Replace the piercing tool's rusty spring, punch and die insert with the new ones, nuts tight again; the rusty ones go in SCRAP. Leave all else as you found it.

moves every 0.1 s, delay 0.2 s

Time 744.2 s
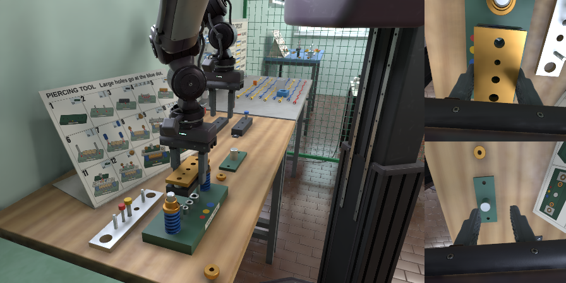C523 R508568457500600499406500534040e504468522 L489586393500600500406500535050e501478330

R518501553 L501496499
R518502553
R517503552
R517504552
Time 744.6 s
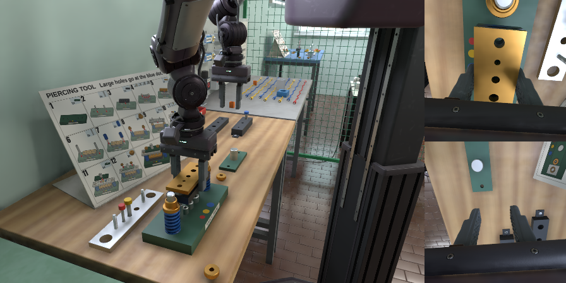C523 R515568480500600499406500535040e542461537 L489589393500600500406500535050e502480331

R516505552
R517505552
R518505552
R518506551e517490492
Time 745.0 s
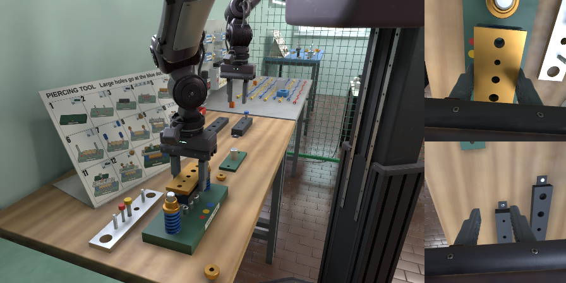C523 R522570503500600500406500535040e570453534 L489589392500600500406500535050e502480331

R517507551e513495494
R517508551e506498497
R517510550
R517511548
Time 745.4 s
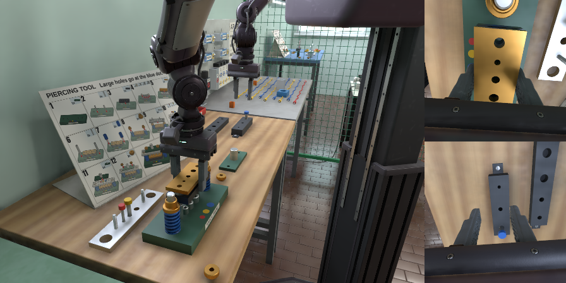C523 R530573527500600500406500535040e579447530 L489589392500600500406500535050e502480331

R514511541e493506504
R511510531e493508504
R506506516e495507503
R503501504
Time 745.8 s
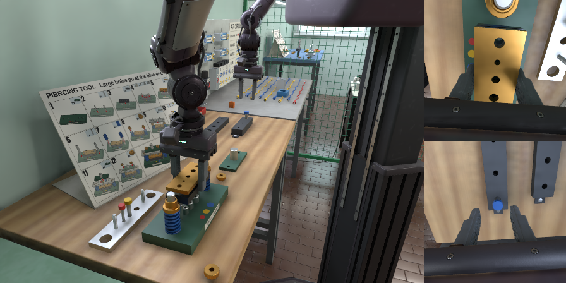C523 R536579548500600499406500535040e577449531 L489589393500600500406500535050e502480331

hold
hold
hold
hold
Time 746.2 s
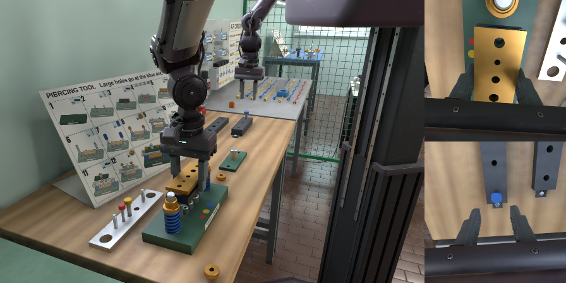C523 R537580549500600500406500535040e577449531 L489589392500600500406500535050e502480331

R501500498
R501500497
hold
hold
hold
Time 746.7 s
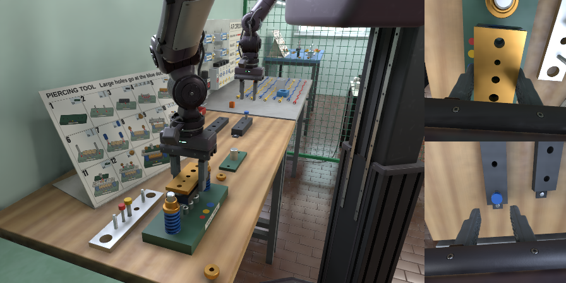C523 R537580549500600500406500535040e577449531 L489589393500600500406500535050e502480331

L501507500
L502518500
L503516500
L501509500
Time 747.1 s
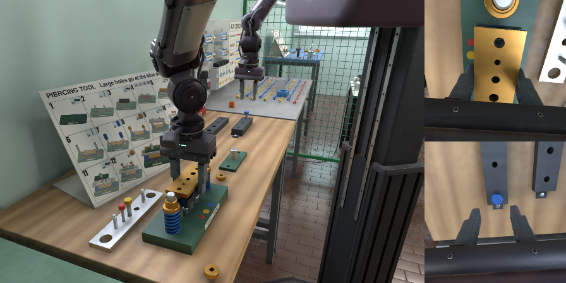C523 R537580549500600500406500535040e577449531 L489592393500600500406500535050e502481331

L501504500
L501502499
L501500499
hold
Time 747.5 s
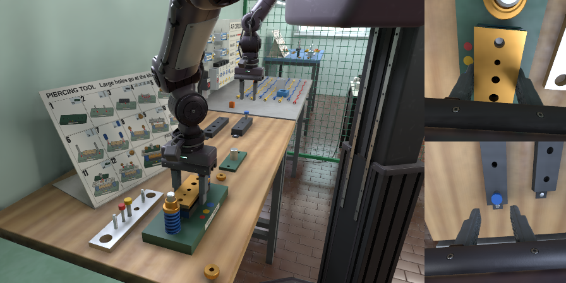C523 R537580549500600500406500535040e577449531 L489597393500600500406500535050e503485333

hold
hold
L501500499
L501504499
L502504500
